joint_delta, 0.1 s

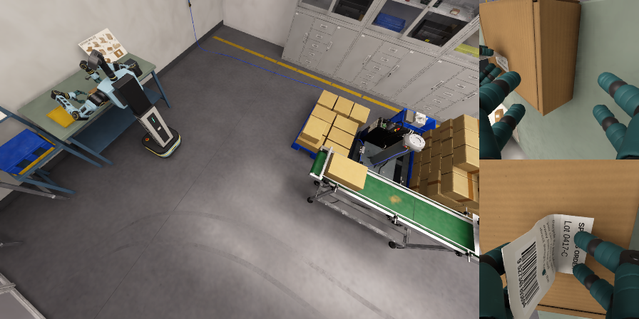R joints 75 1 -60 56 68 -110 53, 526 -13 917, -17 1 -98, 98 -7 -17, 28, tips 18 -22 131, 19 22 131, -19 22 131, -19 -22 131. L joints 42 44 -24 81 97 -96 -71, 518 224 921, -2 -72 -69, 2 69 -72, 72, tips 18 44 131, 19 -44 131, -19 -44 131, -19 44 131. Torso joints 647. Base. Camera -1571 559 2295, 18 -38 -91, -86 -51 4

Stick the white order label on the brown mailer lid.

R497505501512501498506500t500500500i500500500m500500500r500501500 L500499500501500501501501t500500500i500500500m500500500r500500501
